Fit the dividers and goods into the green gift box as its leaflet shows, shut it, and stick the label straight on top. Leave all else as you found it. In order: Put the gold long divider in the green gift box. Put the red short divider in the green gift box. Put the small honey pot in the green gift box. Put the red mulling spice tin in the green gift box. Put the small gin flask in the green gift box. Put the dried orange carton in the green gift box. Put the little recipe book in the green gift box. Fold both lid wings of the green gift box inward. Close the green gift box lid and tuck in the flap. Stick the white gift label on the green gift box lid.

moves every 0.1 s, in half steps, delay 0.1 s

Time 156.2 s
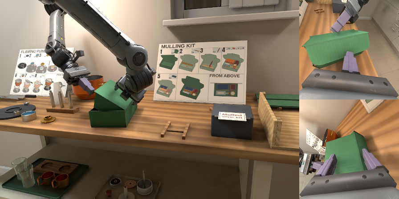C518 R471565464468547582571569489080e442471387 L439561465565558451440499420000e382469553

L524518496
R488502502500498500500 L518514495
R488504502500498498500 L510510502505500507500
R488504502499498496500 L504506512513500516500
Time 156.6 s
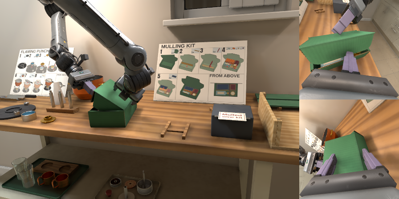C518 R470565464469547583573567489080e442471384 L442564465564560451440499420000e384469551

R488506504499498494500 L502506514517500522500
R490506503499500492500 L501510508517500522500
R492506499497500492500 L502512502515500520500e531484493
R492508499497500492500 L500512502513500516500
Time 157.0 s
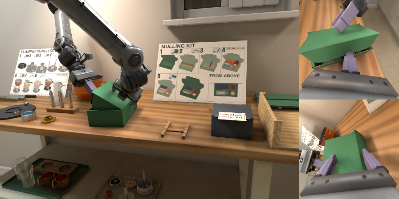C518 R469566465472550582577562488080e442471380 L441566466553574459440499420000e389465552

R492506499499500494500 L502508502507500509500
hold
R494504499498498500500
hold
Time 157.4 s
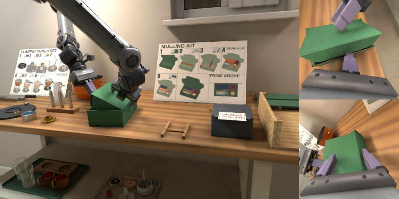C518 R468566465474551582579560488080e442471378 L441567467550578462440500420000e390465552

L506500499502498502500
R494506499500500498500 L504504499505498505500
R494508499499500494500 L502508502508500511500
R492508499497500492500 L502508502508500511500
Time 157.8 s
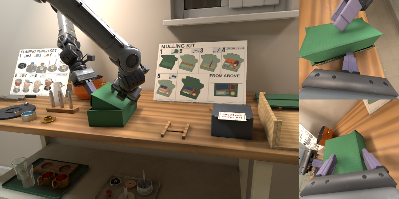C518 R468566465475552582581558488080e441471377 L440568467547581465440500420000e392464551

R492508501497500492500 L506506501505500505500
R492510501497498494500 L506506499502500502500
R492512501497498494500 L506504499
R494510499496500488500 L502496502
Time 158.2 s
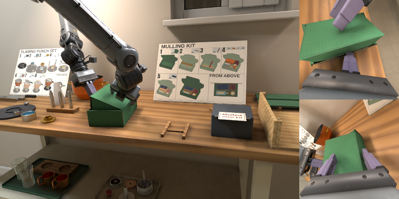C518 R468567465478554581583554487080e441471375 L440570467544583467440500420000e393464550

R493510497496500484500 L499488504
R494510499496500486500 L495478507
R496510499498500488500 L489474510
R496512499499500490500 L486472512
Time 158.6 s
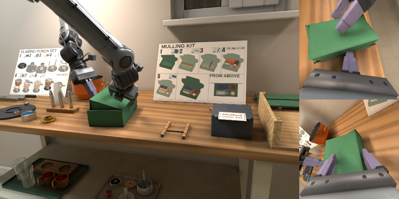C518 R467568465483557580588546486080e441472371 L439566468545583467440500420000e392462553

R496514499497500492500 L483470511
R496510501 L487480508
hold
hold
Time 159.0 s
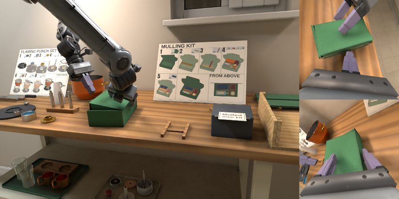C518 R467569465485558580589543486080e440472371 L436561470545583467440500420000e390460556

R498510498499500496500 L493488505500500500530
R498514498499500494500 L487476508
R496514501497500494500 L489480510
R498514500 L495488505
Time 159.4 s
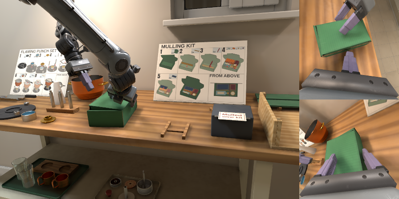C518 R467571465486559580590540486080e439473371 L435558472545583467440500420000e388457559

R498516500
R498516500
R498512498 L498500500
hold
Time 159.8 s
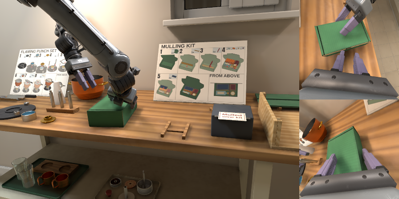C518 R467573465486559580590540486080e439473373 L434557472545583467440500420030e388457560

hold
hold
R500488498 L509488505502494498500
R501468496 L520476511503486495500
R501446494500500498500 L531462520503480492500
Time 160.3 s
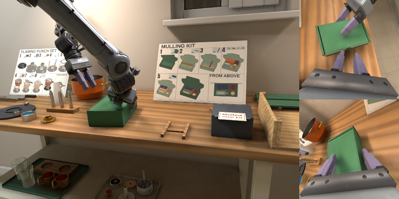C518 R467571465486559579590540486080e440472369 L435555473547583469443501418030e388457560

R492436489500504498500 L538454525504474489500
R467438479500508500500 L538452527507474491500
R442442464500512500500 L535456521505476491500
R427444456502516500500 L529464518503480492500
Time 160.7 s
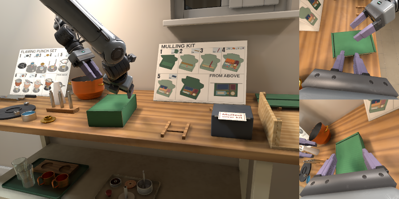C518 R462557461491560580590539481080e439467351 L443545478557580481459508409030e387455562

R421442455502516502500 L518476513503486493500e508494499
R419440455502516502500 L511486506
R421440455502518500500
R419442455500518500500
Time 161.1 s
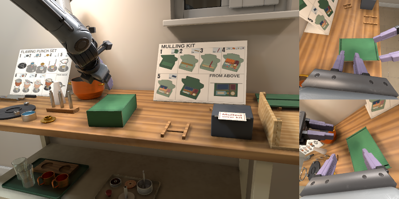C518 R445544451501559580587539470080e428462330 L447541480561578487467511406030e388454562

R419442455500516500495 L498502500
R423442455502516500500
R425446457502516500500
R434452463500514500500
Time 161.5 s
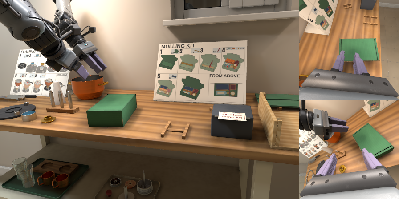C518 R428531441512559580582539459076e417454316 L447541480561578487467511406030e388454562

R445460470500512500495
R458470478502508500500
R471480484502506500495
hold
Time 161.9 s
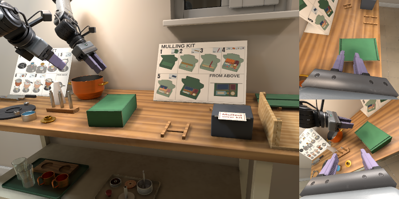C518 R417523434518559578579539452065e411450310 L447541480561578487467511406030e388454562

R496498499500500500495
L500500500500498500500
R500500500500500502495 L500500500
hold
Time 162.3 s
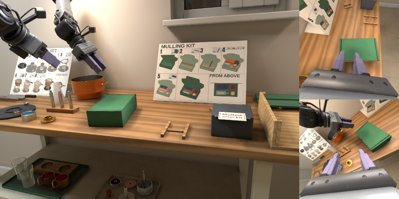C518 R416522434519559578578539452055e411450310 L447541480561578488468511406030e388454562

R500502500500500500495
R500502500
R500500500
B501497503
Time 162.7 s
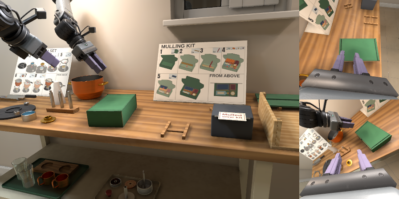C518 R416522434518559578578540452050e411450310 L447541480561578488468511406030e388454562

B502493508
B503488514
B504482519
B505477525
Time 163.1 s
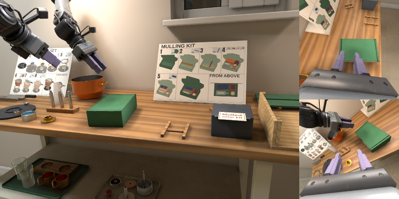C518 R418522432516559579580540454050e418450308 L447541480562578490471511405030e385454559

B507473530
B508468535
B509463540
B511459545
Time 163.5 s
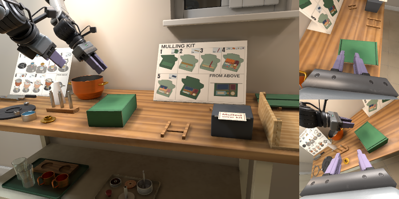C518 R424522427508559580584540462050e439450302 L449541477562578496480511403030e379454549

B512456549
B513452553
B514448558
B515445562
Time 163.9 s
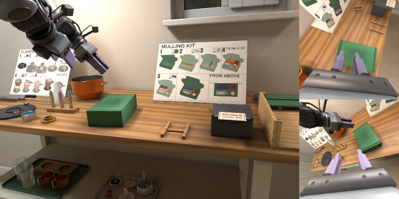C518 R436522420495559580589540476050e471450299 L453541473562578506496511401030e372454532

B516442565
B517439567
B518437570
B519435572
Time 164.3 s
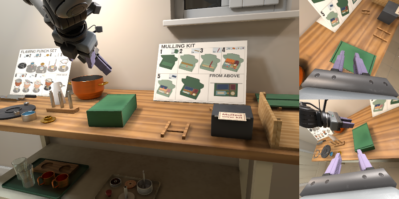C518 R452522413479559578592540494050e512450303 L458541469560578518516510402030e367454510

B519433574
B520432576
B520431577
B520430578
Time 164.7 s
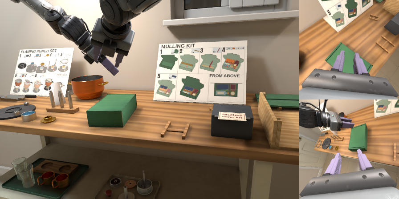C518 R472522410462559571591540516050e556450317 L465541466554578531538510408030e367454485

B520430578
B521430577
B521431577
B520431577
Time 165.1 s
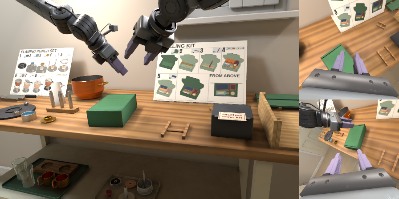C518 R493522412446559560584540537050e597450342 L473541464545578543559510420030e373454459

B519433575
B519435573
B518436571
B517438569
